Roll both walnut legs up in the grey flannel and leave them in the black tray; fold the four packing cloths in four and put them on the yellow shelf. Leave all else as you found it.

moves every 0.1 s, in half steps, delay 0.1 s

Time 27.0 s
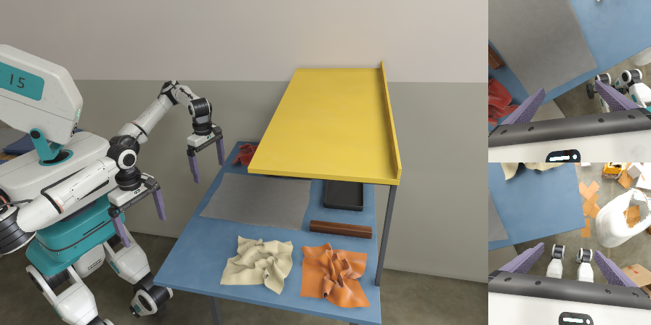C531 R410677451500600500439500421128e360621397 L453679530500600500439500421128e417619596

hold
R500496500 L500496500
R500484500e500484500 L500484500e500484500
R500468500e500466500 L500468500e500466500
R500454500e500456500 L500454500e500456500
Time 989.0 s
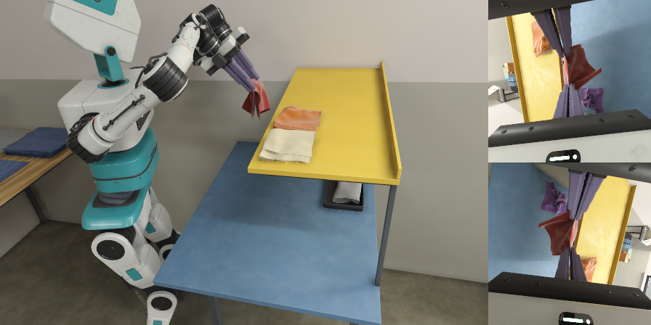C531 R499599531560579508579441486004e450560452 L504599553554579471421559515002e443589629

R508444499499500490500e482474508 L508446499499500490500
R508452499499500490500e483476506 L508452499497500491500
R508460499499500490500 L508458497497500491500
R510470499499500490500 L510468499499500490500
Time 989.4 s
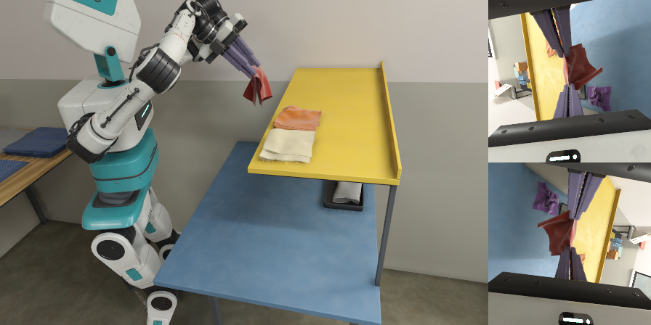C531 R501586531566574507575435487004e446555454 L505586553560574469426565514002e443584627

R512478498499500490500 L512480498499500490500
R516486497499500490500 L518488496499500490500
R524492496499500490500 L522494497499500490500
R532496493497500491500 L532496493499500490500
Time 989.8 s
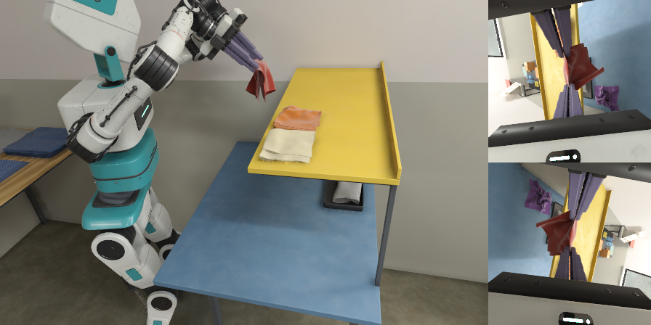C531 R504581530572570507570429487004e445554454 L508581552565569469431571513002e443583626

R542496492497500491500 L540496494499500490500
R548496492499500490500 L548496492497500491500
R552496490499500490500 L554496490497500491500
R558496490499500490500 L557496488499500490500
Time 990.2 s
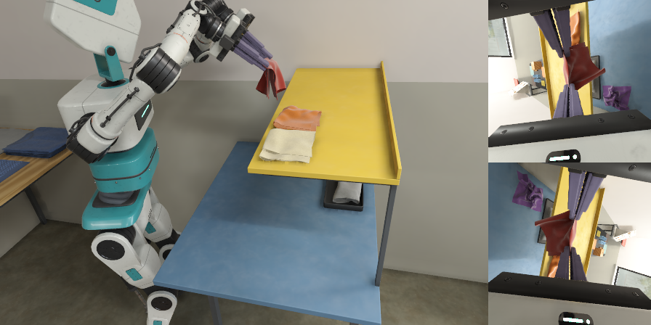C531 R514580528576565505565425489004e446556454 L518581550569564468435575512002e445585625

R560496490499500490500e506508500 L558496490499500490500
R560498490499500490500e504508501 L560496490499500490500
R560496490499500490500e507510502 L560496490499498490500
R558496490499500490500 L557498488499498490500
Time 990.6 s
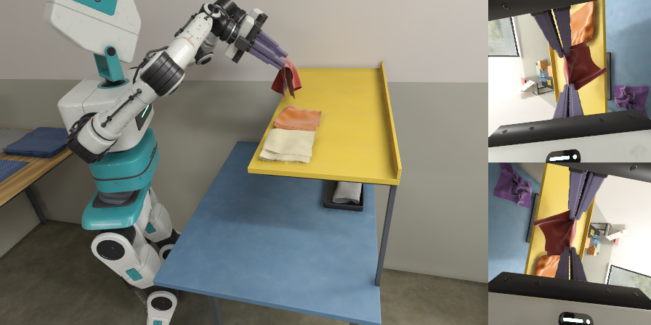C531 R525580526580560504560421490004e448558454 L529580548573560467440579511002e448586620

R556498489499500490500 L556496491499500490500
R552498490499500492500 L554498492497500491500
R550498491499500492500 L550500491497500492500
R548500492499500492500 L548500492499500492500
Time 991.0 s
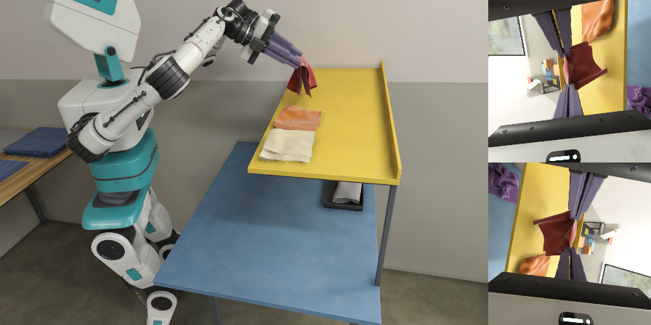C531 R537579524583555504556417490004e450561456 L541579546576555466445583510002e451587615

R547500490499500492500 L547500490499500492500
R548502492499500492500 L548502492497498492500
R548502492500500494500 L548502492497500492500
R550504491500500494500 L548502492499500492500
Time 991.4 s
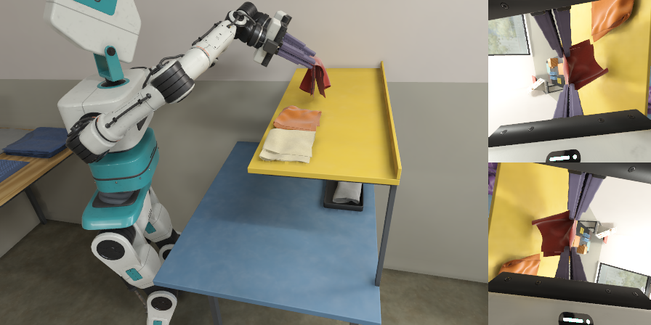C531 R549580522586551503551414491004e452564458 L553580544579550466449586509002e453588609

R550502491499500492500e506510511 L548504492500500494500
R548506492499500492500 L547506490500500494500
R545504490499500492500 L548504492497500492500
R544506491498500494500 L544504493497498492500
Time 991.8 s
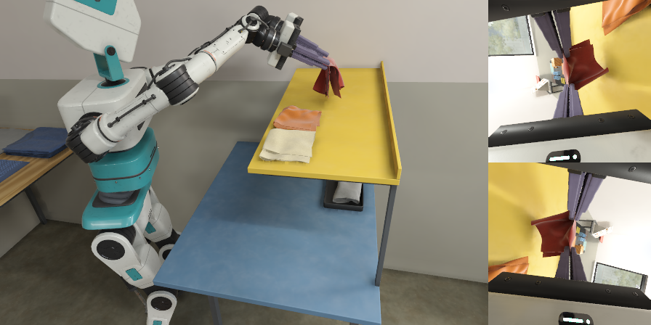C531 R560581520588547503547412491004e454567461 L564581542581547465453588509002e456588602

R540506492498500494500 L538504493500498494500
R528502496 L530504494501500496500
R518500496501500496500 L520502497499500496500
R508500499 L508500499
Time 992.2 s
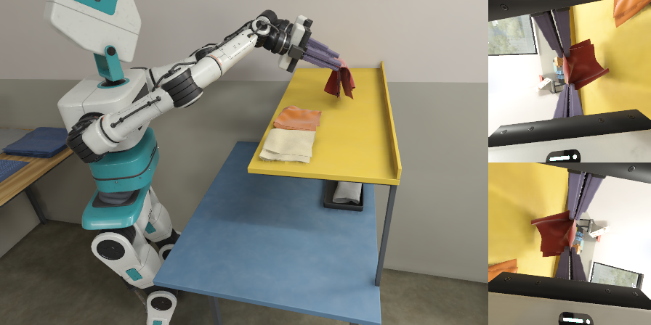C531 R567582519590544503544411492004e456570464 L571582540583544465456590508002e457588596

R504500499 L502500499
hold
hold
hold
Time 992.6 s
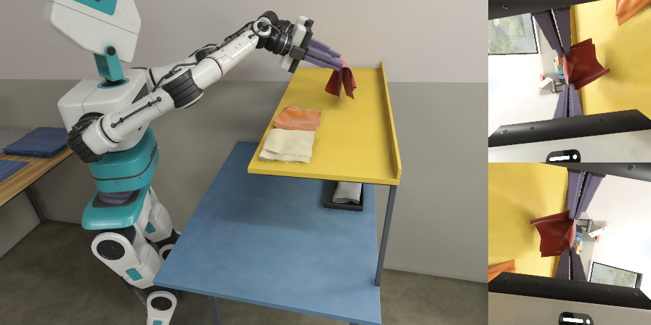C531 R568582518590543503543410492004e456571464 L572582540583543465457590508002e457588595

hold
hold
L501498497
hold
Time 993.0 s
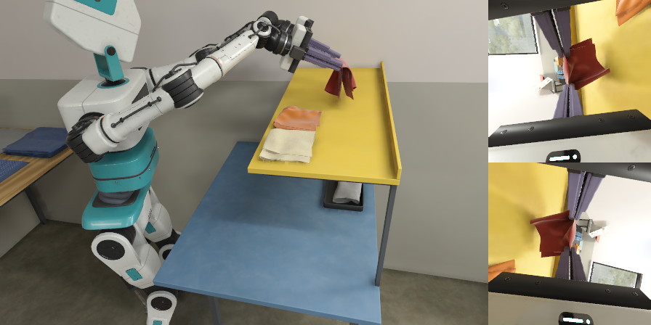C531 R568582518590543503543410492004e456571464 L572582540583543465457590508002e457588595

R500500500
hold
hold
hold
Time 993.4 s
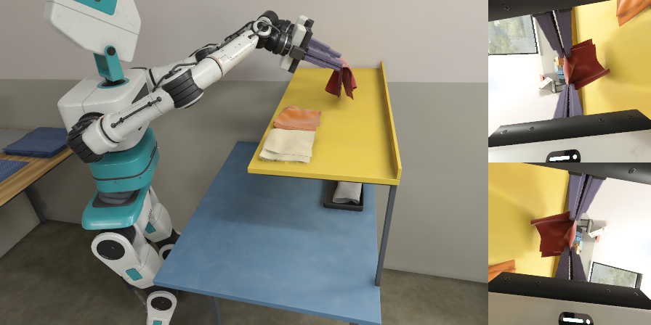C531 R568582518590543503543410492004e456571464 L572582540583543465457590508002e457588594

hold
hold
hold
R502500499499500496500 L501500502501500496500
R502500499497500491500 L501502502499500490500
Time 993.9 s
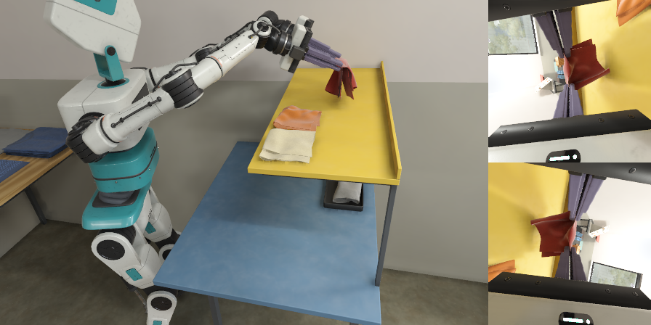C531 R568582518590543503543410492004e456571464 L572582540583543465457590508002e457588594

R502502499497500484500 L503504501497500484500e497524535
R502504499497500480500 L503504501495500480500
R504506499496500476500 L503506501497502478500
R504508499496498476500 L502508499496502476500
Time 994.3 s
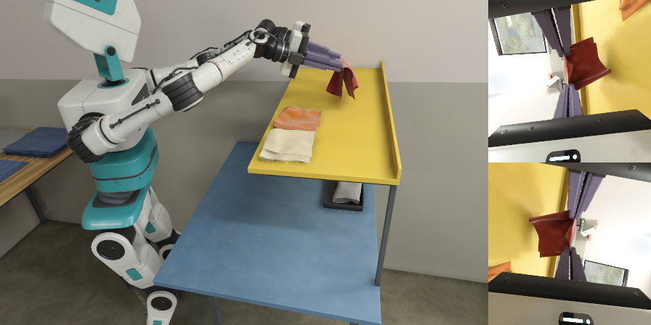C531 R569582518594533502533406494004e456572461 L573582540588533465467594506002e457593601

R502510499495500479500e501506485 L502510499496500476500
R502510499495500480500 L502508499495500479500
R501506502497500484500 L502506499497500484500
R502506499499500490500 L502504499499500490500
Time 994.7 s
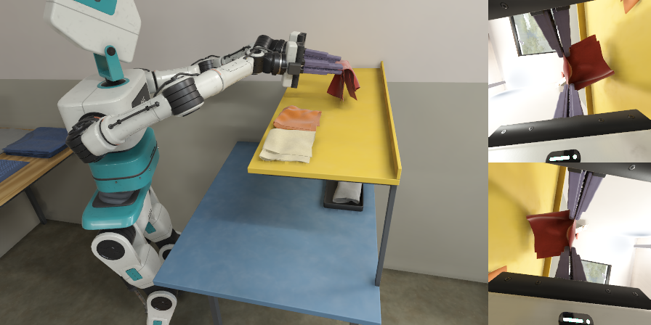C531 R569584518598517501517402497004e457574457 L573584540592517464483599503002e456602607

R500502500500500494500
R500500500 L500500500499500498500
hold
hold
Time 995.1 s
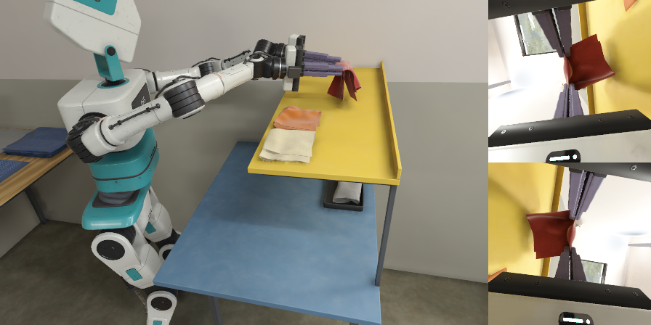C531 R569585518599512501512401498004e458575457 L573585540592512464488599502002e456604607

hold
hold
hold
hold
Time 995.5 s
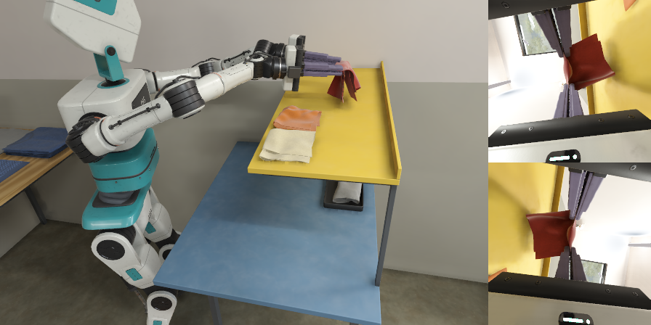C531 R569585518599512501512401498004e458575457 L573585540592512464488599502002e456604607

hold
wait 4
R500504500501500502500 L497506499501500502500
R498510501501500504500 L497510499501500504500
R494516500501500508500 L494514502501500508500
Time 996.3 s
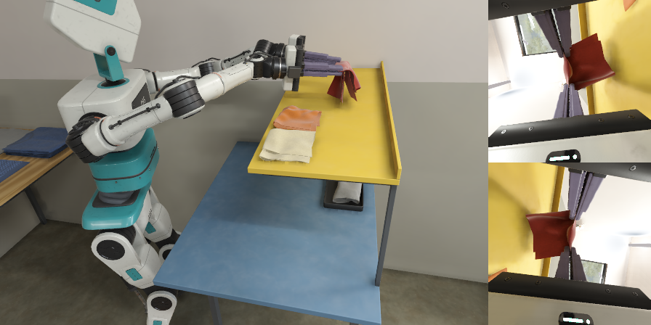C531 R569585518599513501513401498004e458575457 L573585540592513464487599503002e456604607

R490518501501500510500 L490518501501500510500
R482514502501500510500 L482516502501500510500
R472512505501500510500 L474514505501500510500
R468510505501500510500 L467510507502500512500
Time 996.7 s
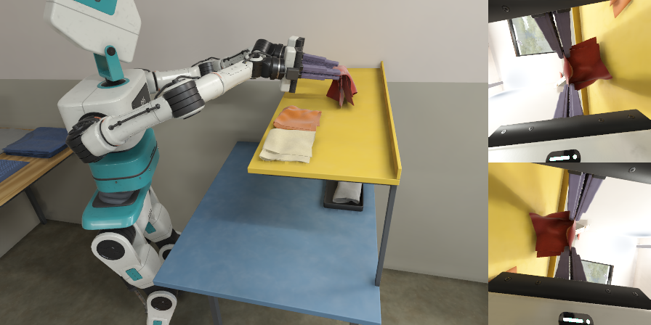C531 R567589519598520502520402497004e458575456 L571589540591519464481598504002e455604609

R466510506501500510500 L464510506502500512500
R466510506501500510500 L466508506501502510500
R466510506501500510500e492484494 L466508506501502510500
R468508505501500510500 L468508507503500509500
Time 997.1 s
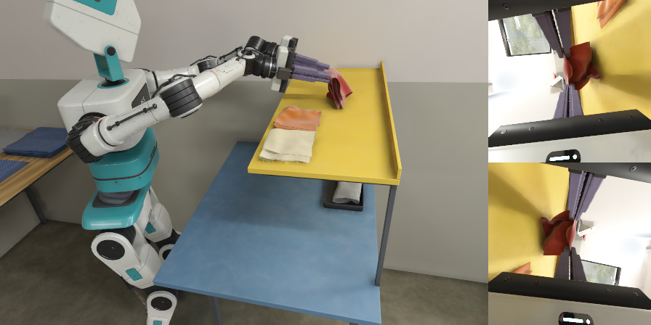C531 R559591520596527502527404496004e456573454 L563591542589527464473596505002e453603613

R472504505503500508500 L472506505503500508500
R480502503502502506500 L480504503502500506500
R488504502499502504500 L488502502499500504500
R492502503 L494500502
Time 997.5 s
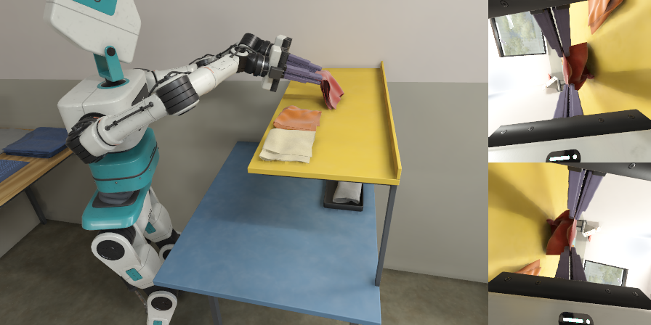C531 R554592521595532502532405494004e455570453 L558592543588532464468595506002e452603616

L498500501501500502500
hold
hold
hold
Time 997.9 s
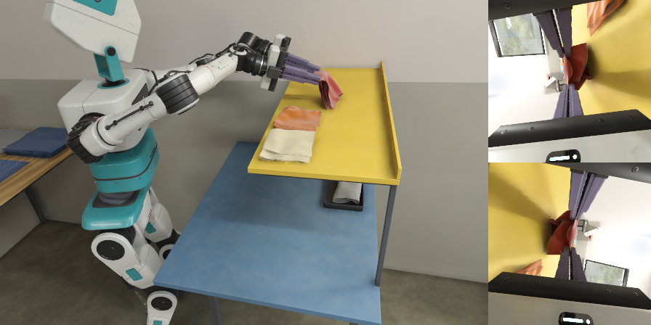C531 R552592521594533502533406494004e455570453 L556592543587534465466594506002e452602617

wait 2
R494504502501500504500 L494504502501500502500
R489508504502500506500 L487510505501500504500
R482512508503498508500 L482514508501500508500
R478516510503498509500 L477518508501500510500
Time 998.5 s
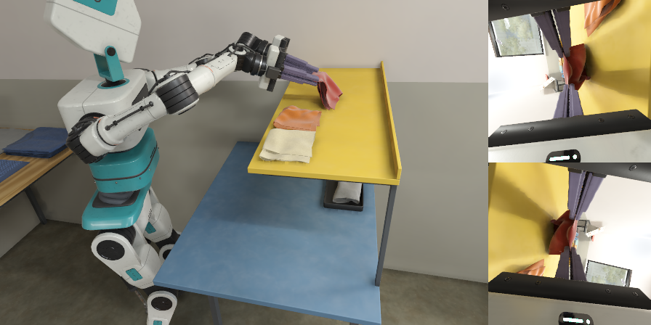C531 R551593522593536502536407494004e455570453 L555594544587535465465593507002e451603617

R474520509502500512500 L475518509502500512500
R474522509502500512500 L474520509502500512500
R474520509502500512500 L472520510502500512500
R473522507502500512500 L473522507502500512500
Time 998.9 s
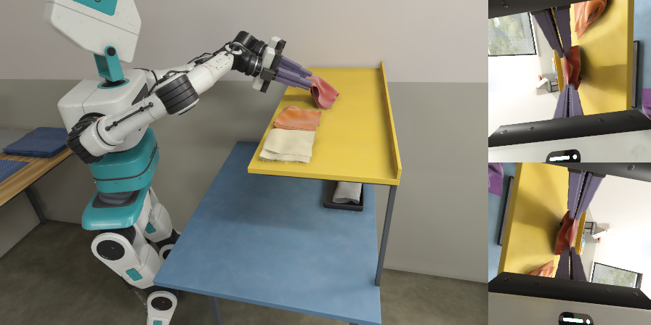C531 R546597524591542504542410492004e455570452 L550597545584542465458590508002e450602620

R474520509501500510500 L475522509501500510500e492496513
R475522509501500508500 L474520509501500508500e491498516
R474520509500500506500 L473520507502500506500e491502516
R475520507502500506500 L475520507503500508500
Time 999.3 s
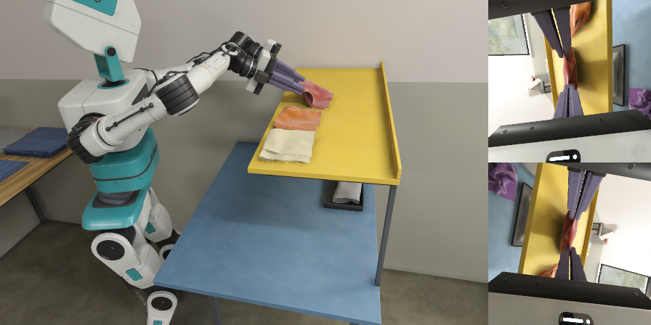C531 R540602526587549504549413491004e455570452 L543602547580548466451587509002e448602623

R477520506503500508500 L477520506501500508500
R479518505501500508500 L479518505500500506500
R481516507500500506500 L483516506502500506500
R482514504 L484514503
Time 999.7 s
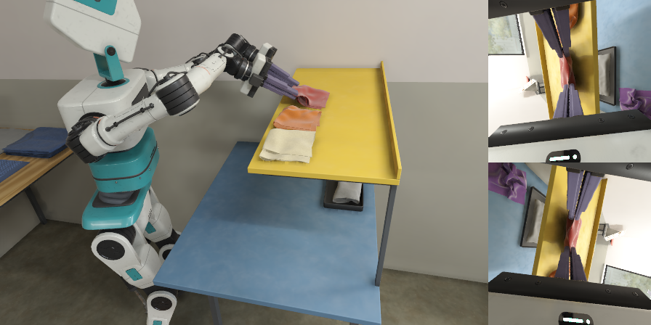C531 R535606527585553505553416490004e455570452 L538606549578552466447585509002e446603626

R486512503501500504500 L486512503501500504500
R490510501 L490510501
R494508500 L494506502
R496504499e497494503 L496504501499500503500
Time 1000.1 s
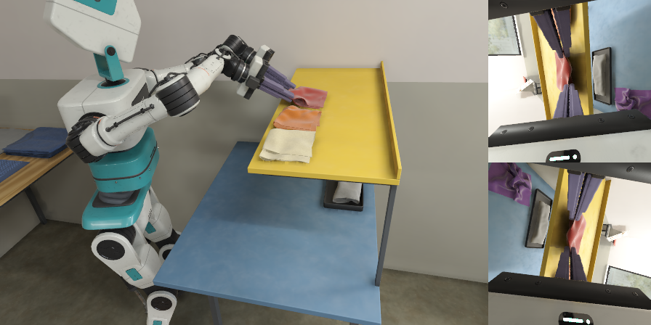C531 R532608528584554505555417490004e455571452 L536608549577554467446583510002e445604628

R498502501
R499500503501500502500
R500500500
hold
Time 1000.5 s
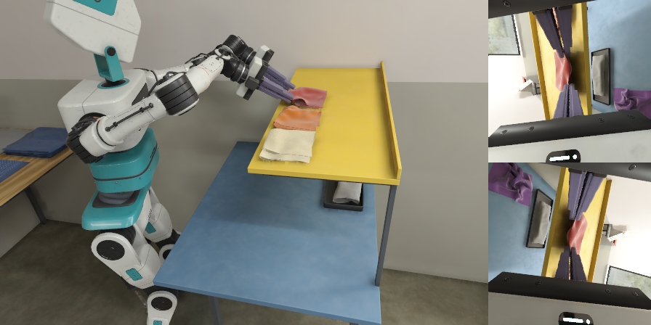C531 R531609528584555505555417490004e455570452 L535609549577555466445583510002e445604628

R502500499500500500513 L500500500502500499515
R502498499
R504498499498502501500 L502500499
hold
R500500500
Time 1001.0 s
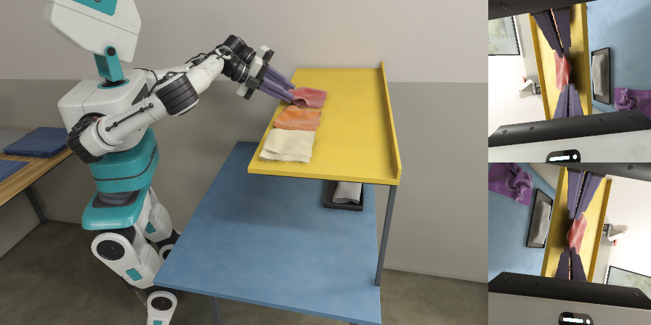C531 R532609527583555504555417490006e455570452 L536609549577555467445583510002e445604628

hold
hold
hold
R500498500 L500500500
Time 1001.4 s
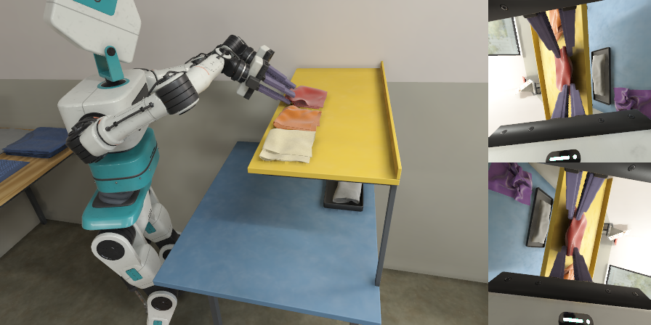C531 R532609527583555504555417490017e455570453 L536609549577555467445583510016e445604628

R494496500 L496496499500502500500
R489494500 L490492501
R484490502 L482490504500500500500
R480488503 L479488505
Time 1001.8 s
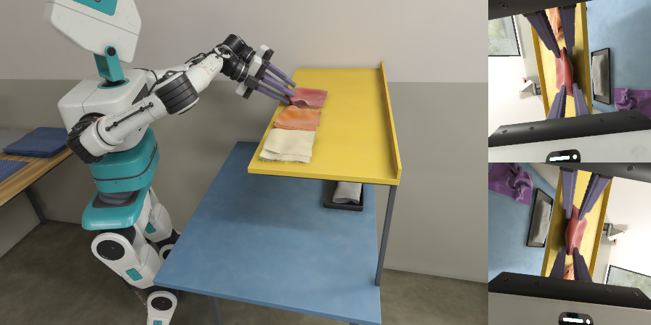C531 R531608527583555504555417490017e455570452 L535608550577555466445583511017e445604628

R476488504 L477486506
R473488503 L475486507
R473486503 L475486507501500502500
R473486503501500502500 L475486507501500504500
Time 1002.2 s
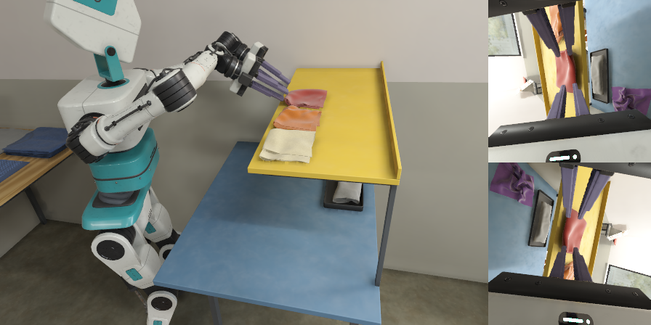C531 R526605528583555504555417490017e454568452 L530605551577555467445583510017e443603631

R473486501499500504500 L474488509501500504500
R473486501500500506500 L472486510499500504500
R469486502502500506500 L472484510500500506500
R466484501501500504500e489482498 L469484509502500506500
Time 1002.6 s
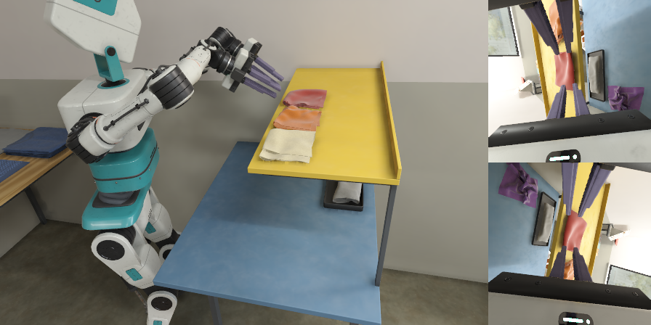C531 R520602529582557504557419490017e452565452 L524602553575557467443582511017e441601633

R468486500499500504500 L469486509501500504500
R470486500499500504500 L472486510501500504500
R477488502501500504500 L480490509
R485494499 L485494505
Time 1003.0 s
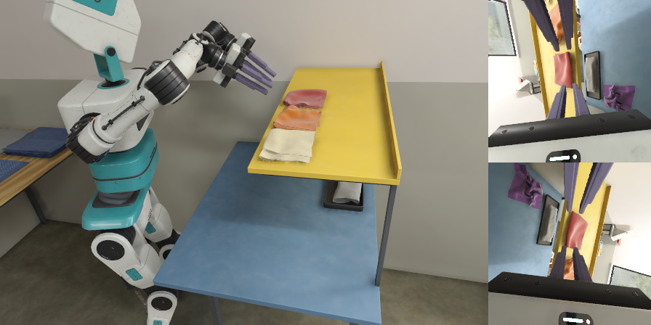C531 R513599529580560505560420490017e450562451 L517599555574559467441580511017e440598634

R493498498 L492496503499500503500
hold
hold
hold
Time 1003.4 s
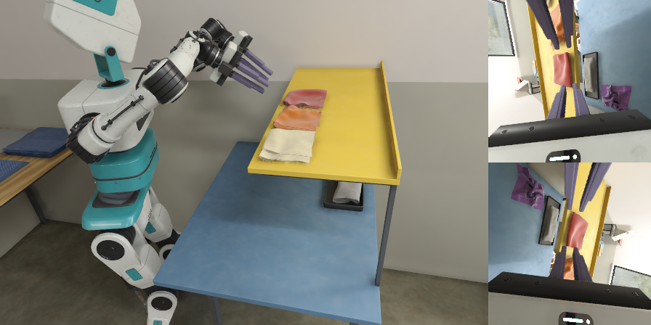C531 R510598529580560505560421489017e450561451 L515598556573560467440579511017e439598635

R493508498499500504507 L501508502504498505507
R485516495500498511500 L499516504507496508500
R478524491501498515500 L499526504509494514500e509484488
R472532486500496519500 L500534506512492517500
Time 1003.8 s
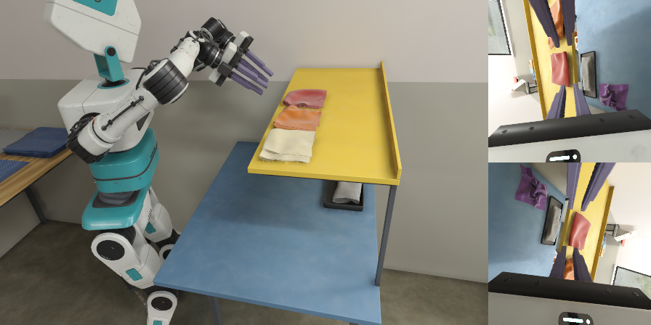C531 R509599528578562505562423489017e450562450 L515599556571563469438577512019e440597634

R469538483500496523500 L499540509514490521500
R469540479500496525500 L497546510514490523500
R472540476500496525500 L498548511516490522500
R476538473500496523512 L498548511515490520516
